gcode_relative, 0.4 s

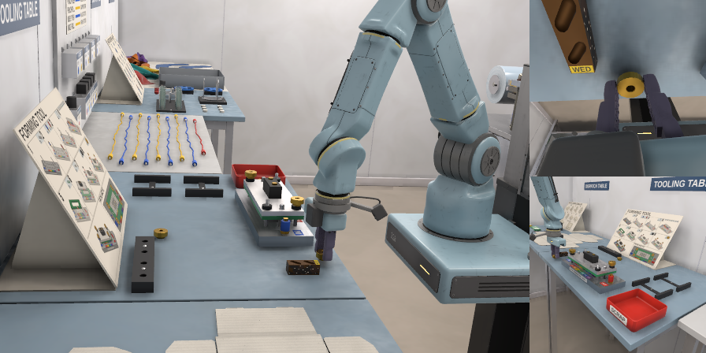R 419 198 26, 0 0 -100, 16 -99 0, 26. Base. Camera 748 1255 480, -18 -94 -27, -98 17 7

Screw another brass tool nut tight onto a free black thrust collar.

G91 G1 X14.0 Y-25.4 Z53.1 A0.0 B0.0 C25.1 S0.2
